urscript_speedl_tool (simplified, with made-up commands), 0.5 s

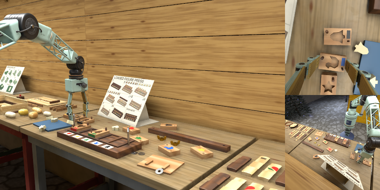R -416 434 1727, 0 100 0, -70 0 -71, 91. Base. Camera 1306, 0 17 98, 100 1 0

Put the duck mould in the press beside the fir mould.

speedl(in_tool([0.094, 0.027, -0.143, -0.01, 0.01, -0.02]), a=5)
rq_move(135)
set_base([0.000, 0.000, 0.000])
